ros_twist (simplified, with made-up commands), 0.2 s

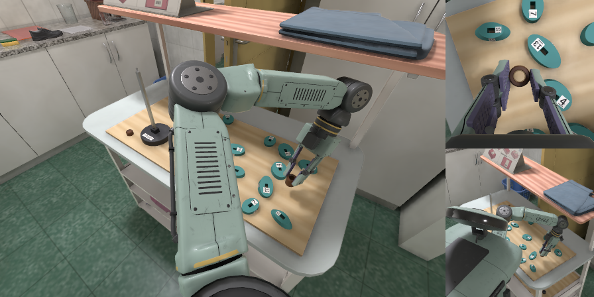R 635 -100 88, -33 29 -90, 66 75 0, 28. Base. Head 13 44. Camera 236 18 538, 71 16 -69, 22 -97 0

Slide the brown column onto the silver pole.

twist: {linear: {x: -0.022, y: 0.223, z: 0.068}, angular: {x: -0.13, y: -0.14, z: -0.56}}
gripper: {position: 0.022}
cmd_vel: {linear: {x: 0.000, y: 0.000}, angular: {z: 0.00}}
head: {pan: 0.00, tilt: 0.00}
